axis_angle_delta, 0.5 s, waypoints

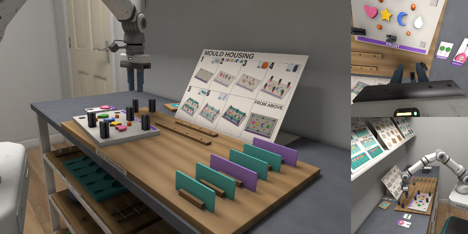R 518 422 128, 0 0 -100, -44 90 0, 34. Camera 241 -497 305, 41 86 -29, 90 -43 2

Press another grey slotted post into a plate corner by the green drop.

position: 7.6 4.4 -1.8; rotation: 0.03 0.01 1.00 6.9
